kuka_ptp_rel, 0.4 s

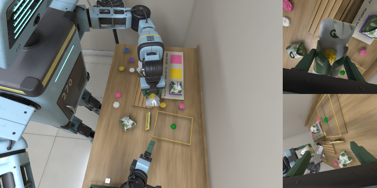R joints 63 62 -63 100 -62 50 -153, 474 -218 983, 18 80 -58, -12 -56 -82, 100. L joints 93 25 -88 100 -98 90 1, 440 76 984, 0 0 -100, 96 27 0, 70. Torso joints 500. Base. Camera 483 -328 1735, -11 46 -88, 98 18 -3

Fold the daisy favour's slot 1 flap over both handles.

R: PTP_REL {A1 2.29, A2 -9.78, A3 -3.65, A4 -1.68, A5 -9.37, A6 -4.15, A7 9.02}
L: PTP_REL {A1 3.50, A2 -11.64, A3 0.99, A4 -21.15, A5 2.83, A6 1.10, A7 -31.17}
L: GRIP(67.5)
